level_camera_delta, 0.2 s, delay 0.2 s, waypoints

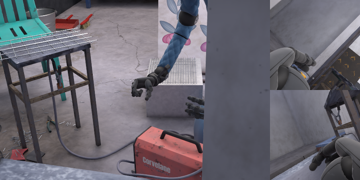R -17 789 1474, -6 35 -93, -93 -36 -7, 19, tips 18 20 123, 25 67 124, 6 44 74, -13 40 66. L 200 652 1170, -63 -4 78, 75 24 62, 96, tips 17 13 122, 29 -106 124, 6 -107 125, -18 -107 121. Camera 1088, -3 46 89, 100 5 0

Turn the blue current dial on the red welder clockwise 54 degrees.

R485525446531486513507t499497500i501509501m500500502r500500502 L499498504500500500500
